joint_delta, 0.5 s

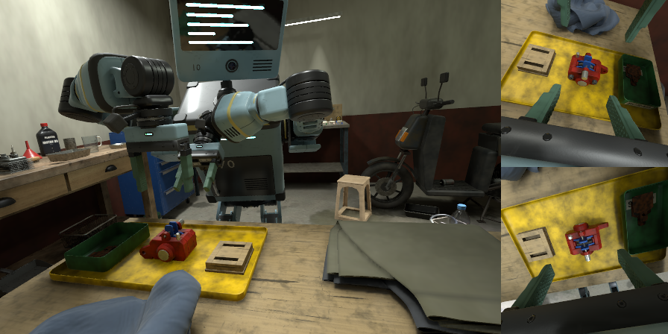R joints 148 19 -99 85 -68 92 72, 538 -68 958, 0 -1 -100, -12 -99 1, 96. L joints 140 2 -93 127 56 -101 116, 426 -54 921, 76 -9 -64, -12 -99 0, 70. Torso joints 286. Base. Camera 1008 176 1097, -96 -13 -23, -12 99 -8

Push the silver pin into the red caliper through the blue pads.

done
